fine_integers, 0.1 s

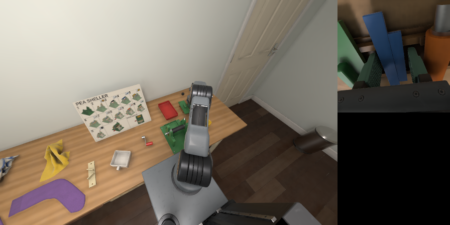R 517 -369 22, 0 0 -100, -14 -99 0, 48. Base. Camera 7 131 756, 56 -29 -78, -46 -89 0
51741,-36897,2235,31303,-2264,41,4803,0,0,0

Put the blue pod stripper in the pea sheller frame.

51759,-36904,2204,31297,-2264,58,803,-2,0,-2
